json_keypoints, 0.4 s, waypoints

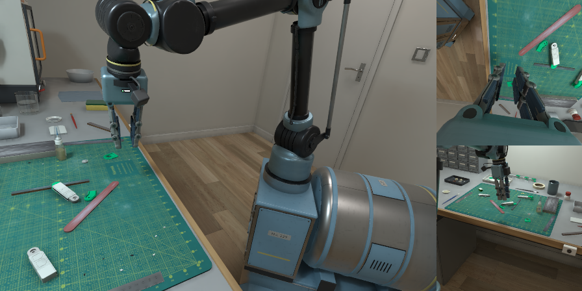R 705 488 127, 13 -17 -98, 78 62 -1, 25. Camera 392 964 371, 17 -90 -41, -96 -23 12
{"arm": {"points": [690.1, 508.8, 244.0, 688.0, 474.4, 126.9, 722.9, 502.2, 126.6]}}

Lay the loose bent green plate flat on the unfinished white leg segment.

{"arm": {"points": [738.4, 562.3, 167.4, 735.5, 527.4, 50.5, 772.3, 552.7, 50.5]}}
